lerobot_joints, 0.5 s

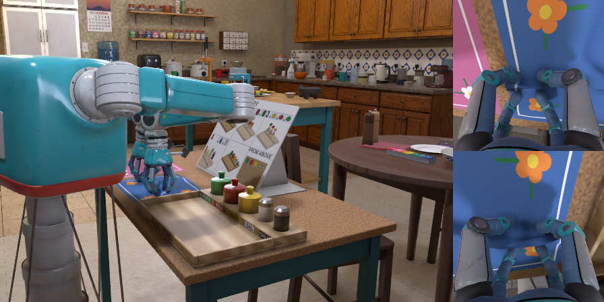R joints 81 31 -87 116 -98 84 77, 306 -80 795, -7 -12 -99, -90 -42 12, 42, tips 0 -33 122, 23 0 122, 0 23 122, -24 0 122. L joints 78 29 -81 107 -104 91 29, 365 77 794, 2 16 -99, 43 -90 -14, 33, tips 0 24 122, 22 0 121, 0 -22 122, -23 0 122. Torso joints 384. Base. Camera -464 -1038 1183, 73 65 -21, 67 -74 1
{"right_j1.pos": 80.8, "right_j2.pos": 31.0, "right_j3.pos": -86.7, "right_j4.pos": 116.3, "right_j5.pos": -98.2, "right_j6.pos": 84.3, "right_j7.pos": 76.9, "right_grip.pos": 33, "right_thumb_x.pos": 0.0, "right_thumb_y.pos": -33.1, "right_thumb_z.pos": 121.9, "right_index_x.pos": 22.9, "right_index_y.pos": 0.0, "right_index_z.pos": 121.6, "right_middle_x.pos": 0.0, "right_middle_y.pos": 22.5, "right_middle_z.pos": 121.5, "right_ring_x.pos": -24.5, "right_ring_y.pos": 0.0, "right_ring_z.pos": 121.7, "left_j1.pos": 77.5, "left_j2.pos": 28.8, "left_j3.pos": -81.4, "left_j4.pos": 107.2, "left_j5.pos": -104.4, "left_j6.pos": 91.5, "left_j7.pos": 29.3, "left_grip.pos": 26, "left_thumb_x.pos": 0.0, "left_thumb_y.pos": 24.5, "left_thumb_z.pos": 121.6, "left_index_x.pos": 22.3, "left_index_y.pos": 0.0, "left_index_z.pos": 121.4, "left_middle_x.pos": 0.0, "left_middle_y.pos": -21.7, "left_middle_z.pos": 121.6, "left_ring_x.pos": -23.3, "left_ring_y.pos": 0.0, "left_ring_z.pos": 121.9, "t1.pos": 384.4, "forward.pos": 0.0, "left.pos": 0.0, "turn_left.pos": 0.0}

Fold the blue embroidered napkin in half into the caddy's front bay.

{"right_j1.pos": 81.1, "right_j2.pos": 29.3, "right_j3.pos": -87.6, "right_j4.pos": 116.0, "right_j5.pos": -99.3, "right_j6.pos": 84.9, "right_j7.pos": 78.4, "right_grip.pos": 0, "right_thumb_x.pos": 0.0, "right_thumb_y.pos": -12.8, "right_thumb_z.pos": 116.9, "right_index_x.pos": -0.8, "right_index_y.pos": 0.0, "right_index_z.pos": 112.3, "right_middle_x.pos": 0.0, "right_middle_y.pos": -1.7, "right_middle_z.pos": 112.2, "right_ring_x.pos": -0.6, "right_ring_y.pos": 0.0, "right_ring_z.pos": 112.2, "left_j1.pos": 77.4, "left_j2.pos": 28.4, "left_j3.pos": -82.1, "left_j4.pos": 108.9, "left_j5.pos": -106.7, "left_j6.pos": 91.2, "left_j7.pos": 31.8, "left_grip.pos": 0, "left_thumb_x.pos": 0.0, "left_thumb_y.pos": 7.0, "left_thumb_z.pos": 115.6, "left_index_x.pos": 0.9, "left_index_y.pos": 0.0, "left_index_z.pos": 111.9, "left_middle_x.pos": 0.0, "left_middle_y.pos": -0.6, "left_middle_z.pos": 112.1, "left_ring_x.pos": -1.3, "left_ring_y.pos": 0.0, "left_ring_z.pos": 112.1, "t1.pos": 384.2, "forward.pos": -0.1, "left.pos": 0.0, "turn_left.pos": 0.0}
